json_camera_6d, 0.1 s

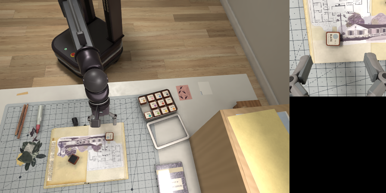R -153 107 676, -1 80 60, -99 7 -10, 70. Camera 1518, 6 -46 -88
{"arm": {"position": [-0.153, 0.107, 0.676], "rotation": [0.121, 0.596, -0.794, -0.993, 0.068, -0.100], "gripper": 0.070}}

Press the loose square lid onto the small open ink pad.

{"arm": {"position": [-0.155, 0.119, 0.699], "rotation": [0.121, 0.582, -0.804, -0.993, 0.068, -0.100], "gripper": 0.070}}
